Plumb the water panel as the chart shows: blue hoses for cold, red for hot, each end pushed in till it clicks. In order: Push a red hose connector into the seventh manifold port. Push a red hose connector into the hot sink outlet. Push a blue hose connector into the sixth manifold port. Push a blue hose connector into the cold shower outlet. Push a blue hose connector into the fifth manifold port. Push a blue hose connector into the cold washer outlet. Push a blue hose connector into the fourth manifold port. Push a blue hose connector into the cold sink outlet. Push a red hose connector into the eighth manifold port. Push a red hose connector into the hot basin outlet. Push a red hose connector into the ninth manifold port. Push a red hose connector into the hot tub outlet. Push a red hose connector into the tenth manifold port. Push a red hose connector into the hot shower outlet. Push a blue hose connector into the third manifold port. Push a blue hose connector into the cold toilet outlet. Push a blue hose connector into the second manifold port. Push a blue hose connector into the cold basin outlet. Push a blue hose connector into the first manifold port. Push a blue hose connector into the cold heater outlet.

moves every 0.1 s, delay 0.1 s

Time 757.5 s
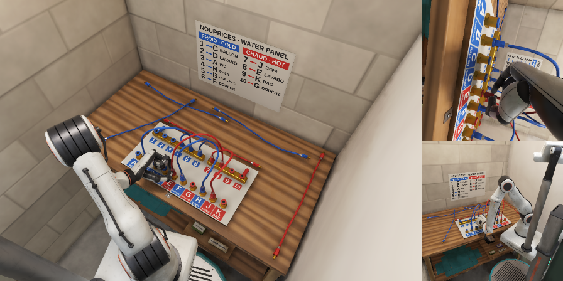C554 R453761398589546506496494600001t523550655i526581657m509564589r486561580l469559572e417629340

R502512498507500500500
R502514498505500500500
R502511499
R502508499499500501500t508523488i505476484
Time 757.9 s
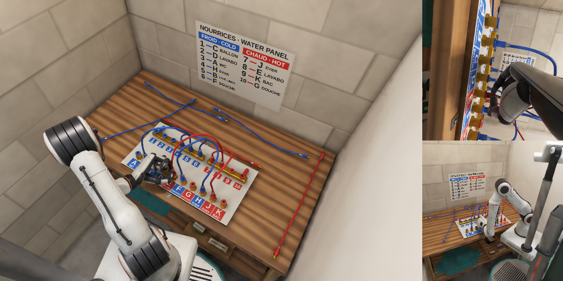C554 R453764398589545511495485599000t518552654i525582658m509564589r486561580l469559572e412634344

R502502500494500501500
R501498500491501500500
R501498500493500500500
R501499500497500500500
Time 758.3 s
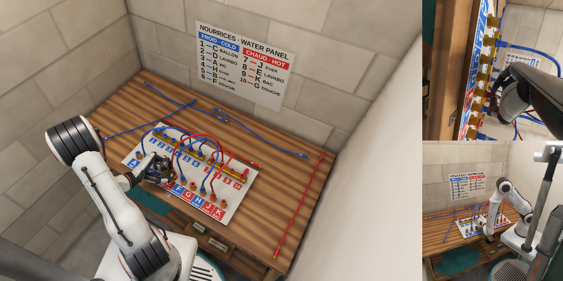C554 R453764398589546507496493600000t520551654i527581658m509564589r486561580l469559572e414632343

Rt507521489i504478486r500500499
Rt507522488i504477485
Ri505478486
hold
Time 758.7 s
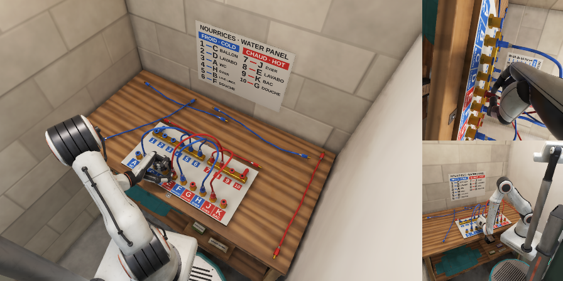C554 R453764398589546506496495600000t520551655i525581658m509564589r486561579l469559572e415631342

Rt507523487i505477485
R501499500
hold
R501500500
R501500500t506521489i504479487
Rt506523487i504477485
